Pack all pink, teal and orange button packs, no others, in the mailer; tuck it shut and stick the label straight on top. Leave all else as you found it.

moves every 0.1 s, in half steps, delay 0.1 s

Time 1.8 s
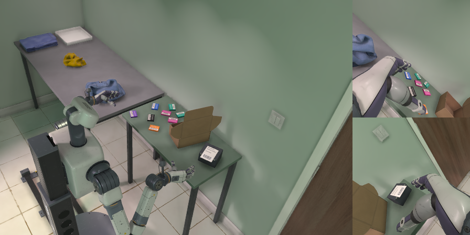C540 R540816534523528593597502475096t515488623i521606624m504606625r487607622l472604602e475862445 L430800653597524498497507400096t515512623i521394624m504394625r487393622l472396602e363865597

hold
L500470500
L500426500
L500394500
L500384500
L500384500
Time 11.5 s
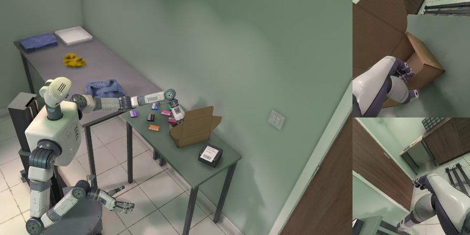C540 R471816479583528548550501413096t515488623i521606624m504606625r487607622l472604602e361862463 L537840645524597511459500591024t515474624i521435625m504435625r488434622l472431610e442818665

Lt500497500i500505500m500505500r500505500l500506500
Lt500497500i500506500m500505500r500505500l500506500
Lt500496500i500506500m500505500r500505500l500506500
Lt500496500i500506500m500505500r500505500l500506500
Lt500496501i500506500m500505500r500505500l500506500
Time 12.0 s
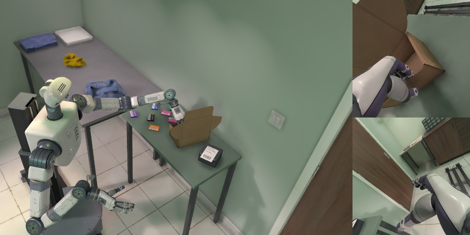C540 R471816479583528548550502413096t515488623i521606624m504606625r487607622l472604602e361862463 L537840645524597511459500591011t515470624i521443626m504443625r488442622l472441610e442818665

Lt499496501m500505500r500505500
Lt499495500r500504500
Lt500493499i500502499
Lt500496499i500503499r500505500l500504500
Lt501487496i499508497m500504498l501505500
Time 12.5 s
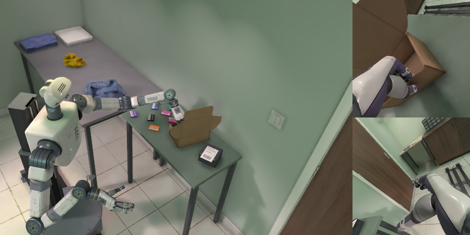C540 R471816479583528548550502413096t515488623i521606624m504606625r487607622l472604602e361862463 L537840645524597511459500591001t515464625i521449626m504448626r487448622l472446610e442818665

Lt502477490i499514494m500507496r501504498
Lt504470486i498516492m501508495r501506497
Lt503471487i497516493m501507496
L498498496500498500500r501504498
L494492492500492500500t502472487
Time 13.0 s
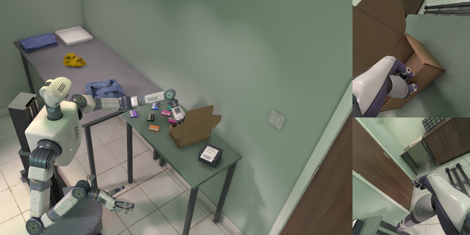C540 R471816479583528548550502413096t515488623i521606624m504606625r487607622l472604602e361862463 L537840645524596511459500591000t516463624i524450625m505450625r487451622l473451610e442818665

L486492480500482500500m500506497
L478494469500472500500
L475498459500464500500
L473498455500462500500
L477500453498462501500i495517492
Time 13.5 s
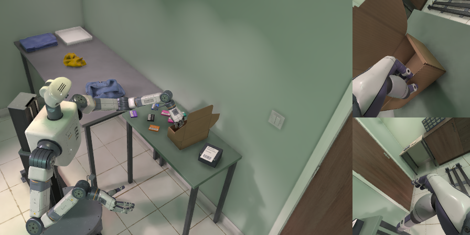C540 R471816479583528548550501413096t515488623i521606624m504606625r487607622l472604602e361862463 L533839639521596515442500582000t516463624i525450626m504450625r488451622l473451610e438822667

L480500454498460501500
L482502453500460500500
L482500453500462500500
L483500452500462500500
L487500455500460500500
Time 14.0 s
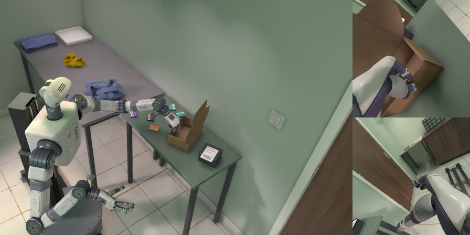C540 R471816479583528548550501413096t515488623i521606624m504606625r487607622l472604602e361862463 L527839628515597521418500557000t516461624i519449626m504450625r488452621l473451610e436827666

L490500453500460500500
L491500455500462500500
L493500454500462500500
L496500455500462500500t501474488r500502499
L497500457500462500500
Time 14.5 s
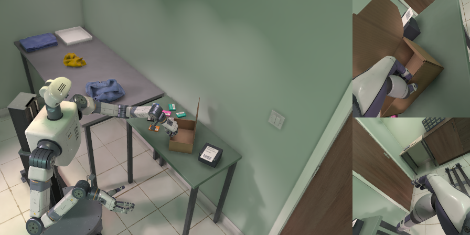C540 R471816479583528548550501413096t515488623i521606624m504606625r487607622l472604602e361862463 L524839616507597525403500525000t516461624i519449626m504450625r488452621l473451610e441830656

L499500458500460500500
L499500458500460500500
L503500461500462500500
L504500462500462500500
L506500463501462502500
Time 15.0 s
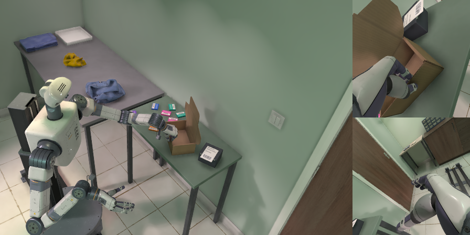C540 R471816479583528548550501413096t515488623i521606624m504606625r487607622l472604602e361862463 L523839605498597526400501490000t516461624i519449626m504450625r488452621l473451610e448831642

L506500463501462502500t500474488i500519491
L507500465500462500500
L509500469500462500500
L511502468500462500500e524466453
L510504475500468500500e523454480
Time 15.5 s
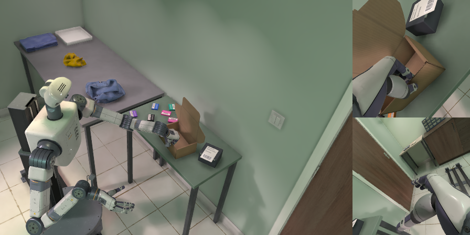C540 R471816479583528548550501413096t515488623i521606624m504606625r487607622l472604602e361862463 L525839596489597523410500457000t516462624i522450626m504450625r488452621l473451610e453827626

L505508488500480500500t498474488i497517492e515470495
L501510497e505492497
hold
hold
L500510500
